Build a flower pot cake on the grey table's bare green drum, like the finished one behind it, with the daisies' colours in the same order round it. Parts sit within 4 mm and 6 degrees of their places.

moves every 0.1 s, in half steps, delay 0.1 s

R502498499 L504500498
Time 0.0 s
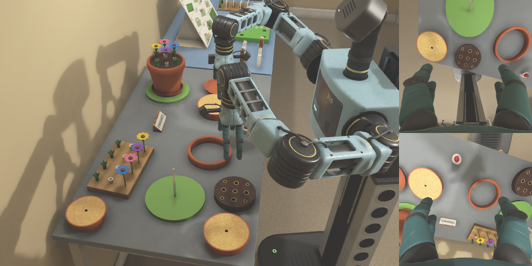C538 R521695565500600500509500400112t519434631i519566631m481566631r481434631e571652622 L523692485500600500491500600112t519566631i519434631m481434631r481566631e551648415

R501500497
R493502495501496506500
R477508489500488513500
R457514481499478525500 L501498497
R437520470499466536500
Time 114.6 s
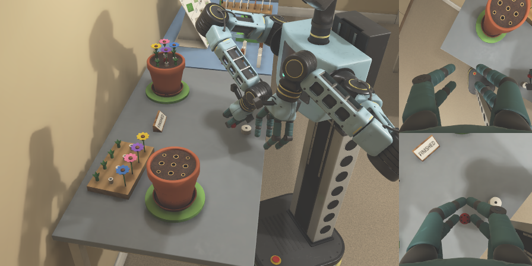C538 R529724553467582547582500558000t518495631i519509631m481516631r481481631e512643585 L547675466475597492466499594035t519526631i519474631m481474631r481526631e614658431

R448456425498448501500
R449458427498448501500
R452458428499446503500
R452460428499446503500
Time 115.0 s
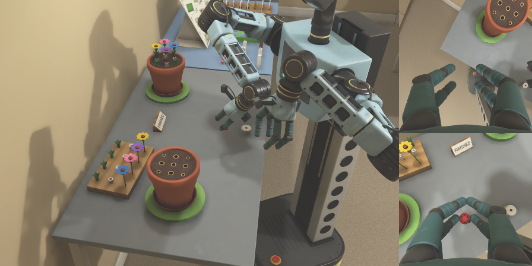C538 R520717540455582535561500579000t518495631i519509631m481516631r481481631e514639583 L547675466475597492466499594035t519526631i519474631m481474631r481526631e614658431

R452460428499446503500
R453460430498448501500
R453460430498448501500
R452458428498448501500
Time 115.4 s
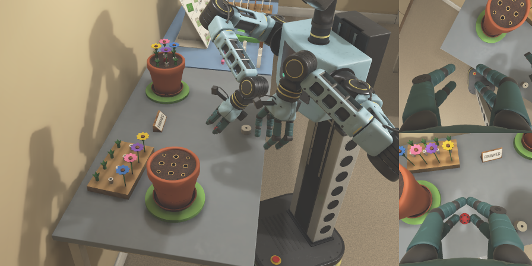C538 R512710528446582520536500593000t518495631i519509631m481516631r481481631e515637583 L547675466475597492466499594035t519526631i519474631m481474631r481526631e614658431

R452458428498446501500
R449456427499446503500
R448456425499446503500
R447456421498448501500
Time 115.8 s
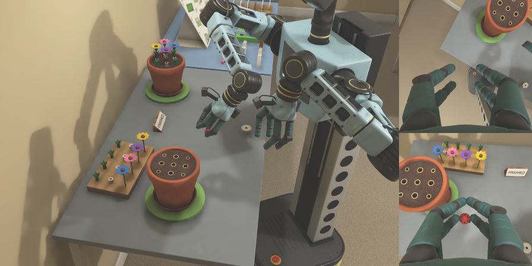C538 R503703515443582504506500600000t518495631i519509631m481516631r481481631e515635584 L547675466475597492466499594035t519526631i519474631m481474631r481526631e614658431

R445460418498448501500
R439464414498448501500
R430480410498446501500
R421502405496446502500
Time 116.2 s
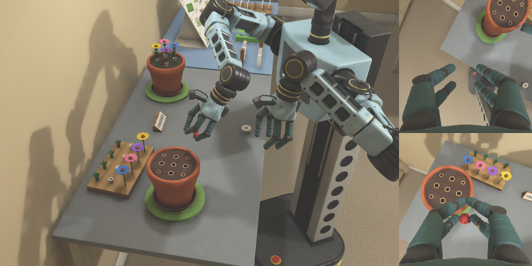C538 R494697501444582488478499597000t518495631i519509631m481516631r481481631e515636583 L547675466475597492466499594035t519526631i519474631m481474631r481526631e614658431

R420530412496452502500
R426552429496462502500
R444554454497474504500
R469538477497484504500
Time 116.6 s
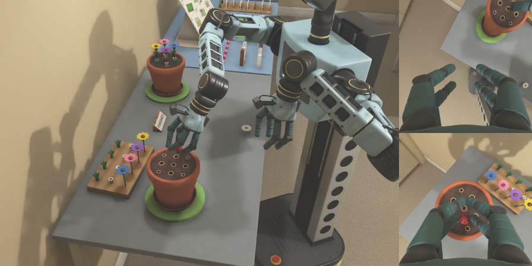C538 R482700488449582475456500590000t518495631i519509631m481516631r481480631e515644577 L547675466475597492466499594035t519526631i519474631m481474631r481526631e614658431

hold
hold
R499500503
hold
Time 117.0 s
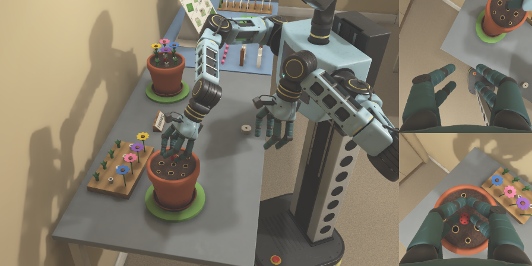C538 R478705484450582471450500586000t518495631i519509631m481516631r481480631e514648576 L547675466475597492466499594035t519526631i519474631m481474631r481526631e614658431

hold
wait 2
R500504504499500498500
R497510504
R497516504501500497500
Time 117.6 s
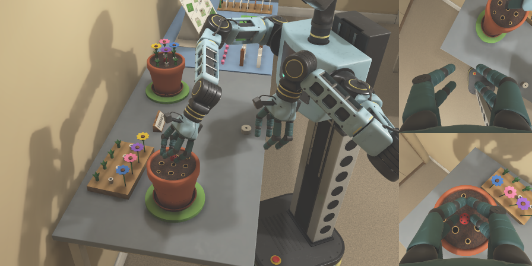C538 R478705484450582471449500586000t518495631i519509631m481516631r481480631e514649576 L547675466475597492466499594035t519526631i519474631m481474631r481526631e614658431

R499520503
R502524504
R504524503
R504518503
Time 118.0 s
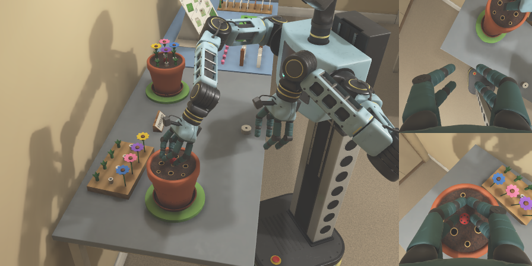C538 R477709484451582471450500586000t518495631i519509631m481516631r481480631e514650576 L547675466475597492466499594035t519526631i519474631m481474631r481526631e614658431

hold
hold
hold
Rt500500499i500500499m500499500
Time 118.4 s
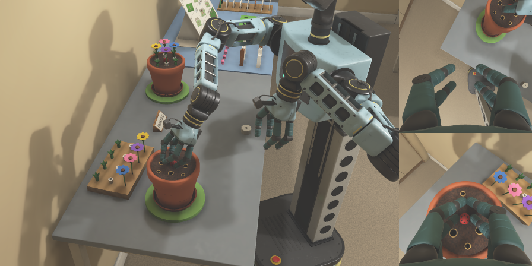C538 R478711484451582471450500586000t518495631i519509631m481516631r481480631e514651575 L547675466475597492466499594035t519526631i519474631m481474631r481526631e614658431

Rt500493500i500505500m500502500r500499500
Rt500486500i500511500m500505500r500498500
Rt500484500i500512500m500506500
Rm500506500r500497500
Rm500506500
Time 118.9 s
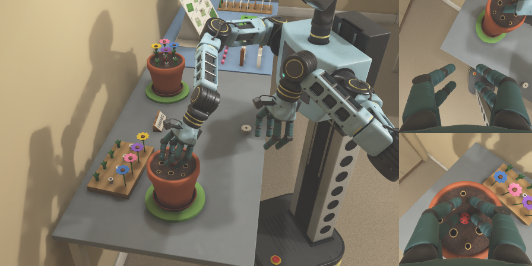C538 R478711484451582471449500586018t518483631i519517631m481518631r481480631e514651575 L547675466475597492466499594035t519526631i519474631m481474631r481526631e614658431

hold
hold
R499488503
R499470503m500502501r500498501
